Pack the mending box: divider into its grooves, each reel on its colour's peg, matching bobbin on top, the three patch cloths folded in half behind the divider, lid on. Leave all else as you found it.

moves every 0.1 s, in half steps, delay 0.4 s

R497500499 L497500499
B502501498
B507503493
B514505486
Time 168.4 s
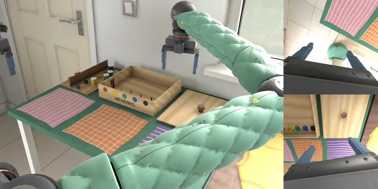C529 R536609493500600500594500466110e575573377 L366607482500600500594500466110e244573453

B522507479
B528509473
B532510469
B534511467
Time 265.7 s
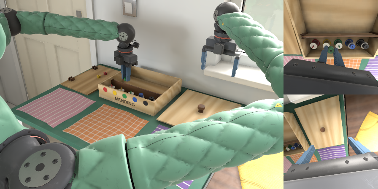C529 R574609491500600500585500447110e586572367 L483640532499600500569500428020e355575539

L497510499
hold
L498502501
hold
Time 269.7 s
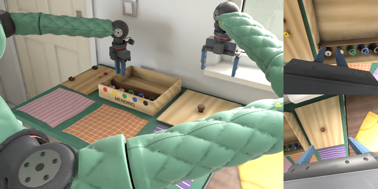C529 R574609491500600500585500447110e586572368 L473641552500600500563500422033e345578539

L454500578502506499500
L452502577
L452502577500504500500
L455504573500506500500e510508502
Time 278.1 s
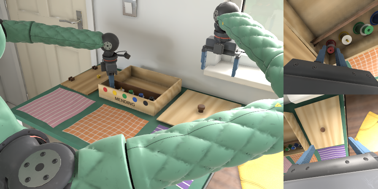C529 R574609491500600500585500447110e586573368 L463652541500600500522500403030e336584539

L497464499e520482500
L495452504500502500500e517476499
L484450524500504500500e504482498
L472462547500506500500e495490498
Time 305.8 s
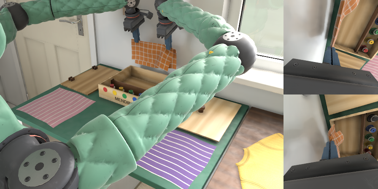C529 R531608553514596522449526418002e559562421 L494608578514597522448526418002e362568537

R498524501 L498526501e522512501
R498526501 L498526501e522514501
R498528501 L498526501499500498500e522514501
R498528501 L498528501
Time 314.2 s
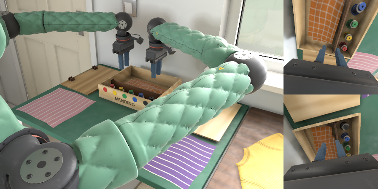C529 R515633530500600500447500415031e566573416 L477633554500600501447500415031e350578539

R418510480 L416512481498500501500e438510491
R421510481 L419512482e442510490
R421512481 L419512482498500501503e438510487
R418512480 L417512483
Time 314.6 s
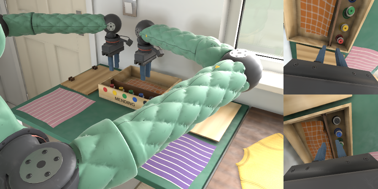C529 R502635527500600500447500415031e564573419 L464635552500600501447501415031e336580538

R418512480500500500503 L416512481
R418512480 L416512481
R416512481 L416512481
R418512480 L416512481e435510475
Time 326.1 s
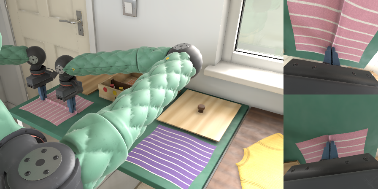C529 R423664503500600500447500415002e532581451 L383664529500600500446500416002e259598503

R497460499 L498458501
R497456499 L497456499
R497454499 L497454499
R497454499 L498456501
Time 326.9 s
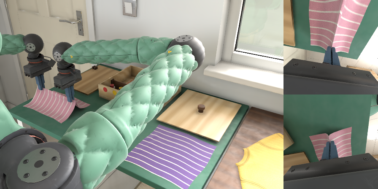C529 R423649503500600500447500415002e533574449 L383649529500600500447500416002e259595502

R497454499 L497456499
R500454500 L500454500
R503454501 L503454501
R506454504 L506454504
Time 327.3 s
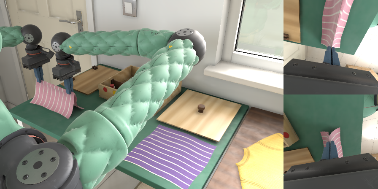C529 R423639503500600500447500415002e533569448 L383639529500600500446500416002e259593503

R511454506 L512454508e522478521
R516454508501500497500 L517454510501500497500e529474523
R522452512 L522454512
R525456513502500499500 L524456511502500499500
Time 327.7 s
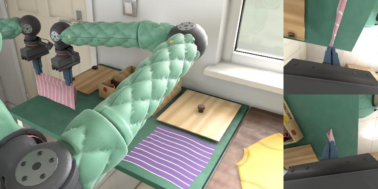C529 R424629503500600500447500415002e533563446 L384629529500600500446500416002e260591503

R530456515502500499500 L530456514502500499500
R532458515503500497500 L532458515504500498500
R536462518503500497500 L536462518
R539466521 L539466521503500497500
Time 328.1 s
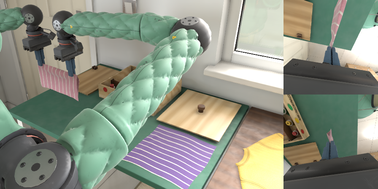C529 R428619505501600500447501415002e535559443 L388620532501600500447501415002e264587507

R546472522504500498500 L547474524
R551480522 L549482523504500498500e556474535
R554488525505500496500 L554488525506500498500e558474534
R555496527 L555494527
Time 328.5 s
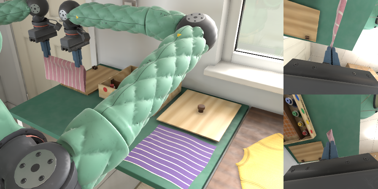C529 R436611509502600502447503416002e538555439 L396611535502600502447503416002e271583512

R557498526503500497500 L557500526503500497500
R557500526504500498500e527508478 L557500526503500497500
R557500526506500498500 L557502526505500496500
R557500528505500496500 L557502528
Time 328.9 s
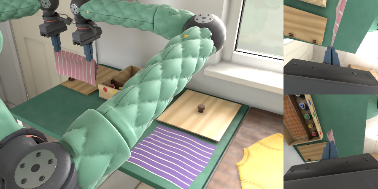C529 R447607514504600505447506416002e542554435 L407607540503600505447506416002e281578518

R557502526503500497500 L557502526506500498500
R557502528503500497500 L557500526e564484528
R559500527506502498500 L557500528505500496500e565484525
R555500527506500498500 L557500526505500496500
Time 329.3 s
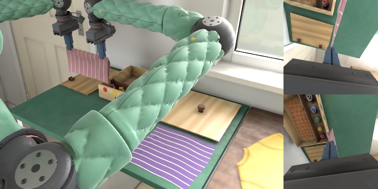C529 R460607520505600507447509416002e547555431 L420607546505600507447509416002e292576524

R555500527505500496500 L554502525
R557498526 L557500526504500498500
R558500525503500497500 L557500528505500496500
R557500526504500498500 L557500528505500496500e566490518
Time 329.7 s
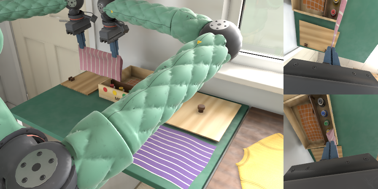C529 R473607526506599510446512416002e551556427 L432607552507599510447512416002e303573529

R557500526506500498500 L557500526505500496500
R557500528505500496500 L557500526506500498500
R557500528505500496500e513510490 L557500526
R555500527e513512490 L557500526503500497500
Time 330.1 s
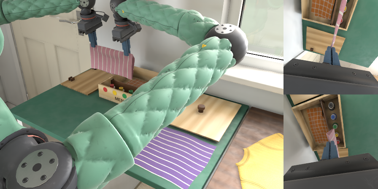C529 R485607531508599512447514416002e554558425 L445607557508599512447514416002e314572532

R557500526504500498500e513512490 L557500526505500496500
R557502526505500496500 L555502527
R557498526505500496500 L557500526506500498500
R557498526 L557500526505500496500
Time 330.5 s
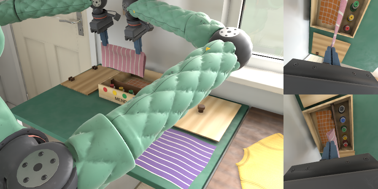C529 R498607537510598515447518417002e556560423 L458607563509599514447517417002e326571535

R557500526504500498500 L557500526505500496500e574496506
R557500526505500496500 L557500528
R554498525505500496500 L554498525506500498500
R549498525 L549500523
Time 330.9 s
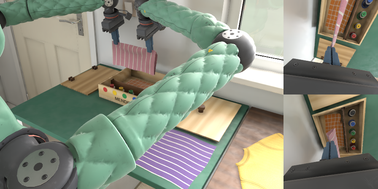C529 R511608543511598517448520417002e558561421 L470608569511598517448520417002e338570537

R543498521504500498500 L541498520503500497500
R535500516 L536500518503500497500
R527500513503500497500 L525500513
R519500509 L521500509504500498500
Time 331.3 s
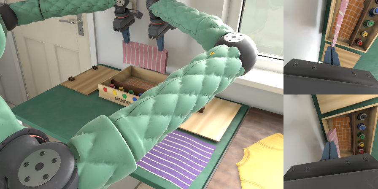C529 R523608548513597519448523418002e559562420 L483608574512597520448523418002e350569538

R514498507 L514498507
R508498503502500499500 L509500505
R501500502
R498500501
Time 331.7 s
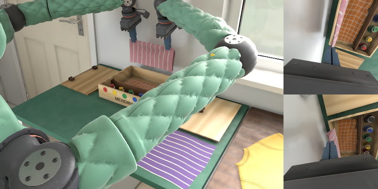C529 R531608552514597521448525418002e560564421 L490608578514597521448525418002e358570538

hold
hold
hold
hold
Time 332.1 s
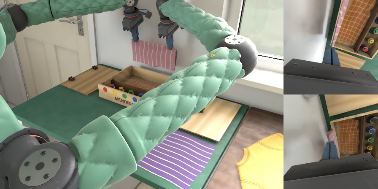C529 R533608552514597522448526418002e560564420 L492608579514597522448526418002e361570538

hold
hold
hold
hold
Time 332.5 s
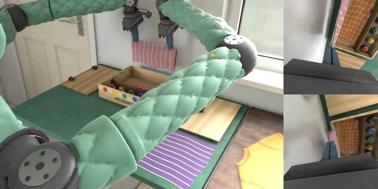C529 R533608553514597522448526418002e560564421 L492608579514597522448526418002e361570538

hold
hold
hold
hold
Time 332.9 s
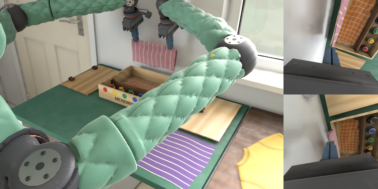C529 R533608553514597522448526418002e560564421 L492608579514597522448526418002e361570538

R497502499 L497502499e523500499
R497508499 L497508499e523500499
R497516499 L497514499
R498520501 L498522501
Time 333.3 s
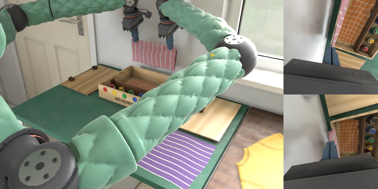C529 R533608553514597522448526418002e560564421 L492608579514597522448526418002e361570538

R498524501 L498526501
R498526501 L498528501
R497526499 L498526501
R498524501 L498526501
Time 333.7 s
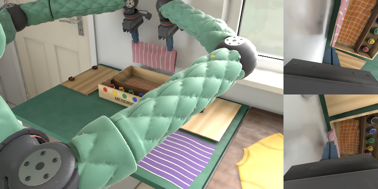C529 R533610552514597522448526418002e560565421 L492610579514597522448526418002e360570537

R498526501 L498526501
R499528503 L498528501
R499526503 L499528503
R502524504 L500526504e524512501
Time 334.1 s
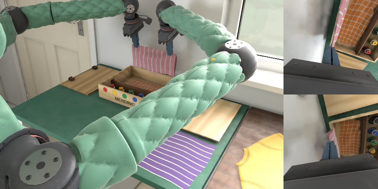C529 R533616553514597522448526418002e561568421 L493616579514597522448526418002e360573538

R502524504 L500524504
R500526504 L502524504
R500526504e500520506 L499526503
R499526503e502520504 L499526503
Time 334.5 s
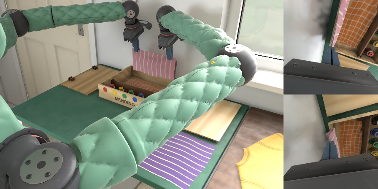C529 R533622553514597522448526418002e561571421 L493622580514597522448526418002e361576539

R498522501e502518504 L498524501
R497522499 L497522499
R497520499 L497522499
R497522497 L495522498
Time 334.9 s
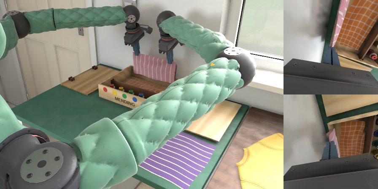C529 R534627555514597522448526418002e561573422 L494627581514597522448526418002e361578539

R493520494 L493522494
R491518489 L492518490
R489516485498500501500 L488516488498500501500
R489514483 L487516484
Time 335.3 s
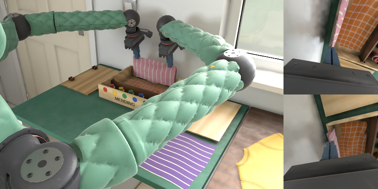C529 R534632554514597522448526418002e561575422 L494632581514597522448526418002e361580539

R488514486499500503500 L487516484498500501500
R487516484499500503500 L487514484498500501500e511504500
R488518481496500502500 L487516484496500502500
R488516481496500502500 L488516481496500502500
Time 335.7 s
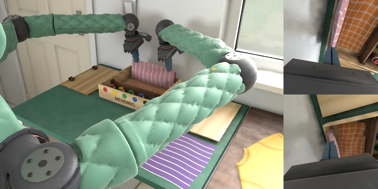C529 R533636552514597521448525418002e562576421 L492636579514597521448525418002e360582540

R486516482494500502500 L488518481497500503500
R486518482494500502500 L486516482495500504500
R486518482494500502500 L486518482494500502500
R486518482494500502500 L486520482494500502500
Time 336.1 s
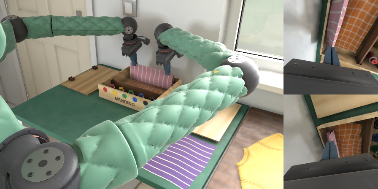C529 R531639549512597520448523418002e564578420 L490639575513597519448523418002e357583540

R486518482494500502500 L486520482494500502500
R487518479495500504500 L486518482494500502500
R487520479495500504500 L487518479494500502500
R488518481494500502500 L487518479495500504500
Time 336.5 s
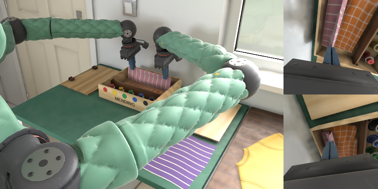C529 R528643545510598516447519417002e565580419 L488643571511598516448519417002e356584540

R486518482494500502500 L486520482495500504500
R486518482494500502500 L486518482494500502500e513508501
R486518482495500504500 L486516482494500502500e513508501
R485516480495500504500 L485516480495500504500e515506500
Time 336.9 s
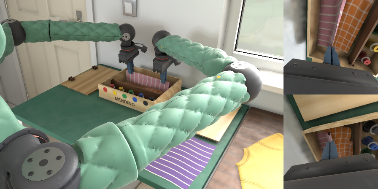C529 R526647541508599513447515416002e566582418 L486647567509599513447515416002e355587540

R485514480494500502500 L485518480495500504500
R486512482493500503500 L488514481493500503500
R486512482493500503500 L486512482493500503500
R488514481493500505500 L486512482493500505500
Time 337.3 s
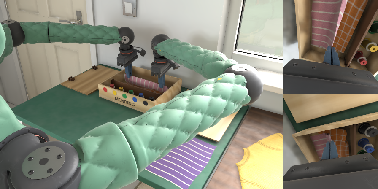C529 R523651538505599509447510416002e567583417 L483651564506599509447511416002e353588541

R487512479493500505500 L488512481493500505500
R488510481493500505500e502508499 L488512481493500505500
R488508488494500502500e500504500 L488510486494500502500
R492504490e502510499 L492506490496500502500
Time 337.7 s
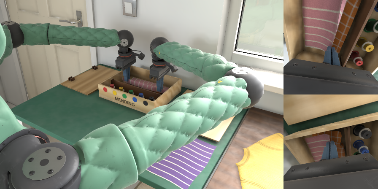C529 R521654534503600504447505416002e567585417 L481654560503600505447506416002e352589541

R493502494498500501500
L497500497
L497500499
hold
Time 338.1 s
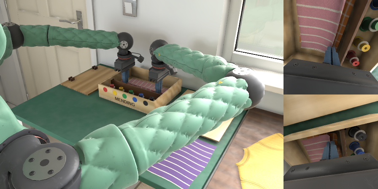C529 R519656531500600500446500416002e568586416 L479656557500600500447501415002e352590541

hold
hold
hold
R497498499500500500514 L497500499500500500514
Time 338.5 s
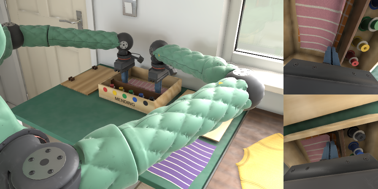C529 R519657530500600500446500416002e568586416 L478657556500600500447500415002e352591541

hold
hold
hold
hold
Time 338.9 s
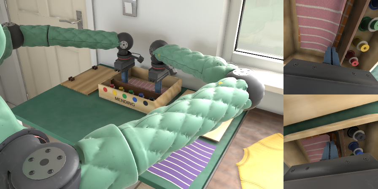C529 R519657530500600500446500416002e568586416 L478656556500600500447500415002e352590541

hold
R498494501 L497494499
R498486501 L497486499
R497480499 L497480499
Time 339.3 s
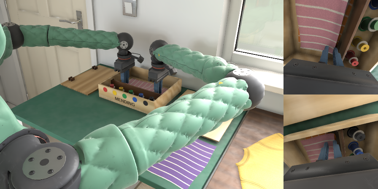C529 R519656530500600500446500416016e568586416 L478657556500600500447500415016e352590541

R497478499 L496478500
R497476499 L496476500
R497474499500500500503 L498474501500500500503
R497470499 L498470501e519484499
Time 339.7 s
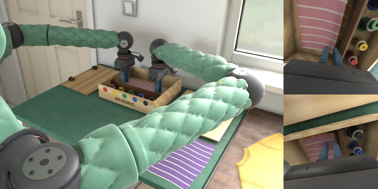C529 R519655530500600500446500416016e568586416 L479655556500600500447500415016e352590541

R497464499500500500507 L498464501500500500507
R497456499 L497458499
R497452499499500498505 L497454499500500500505
R497454499 L497452499
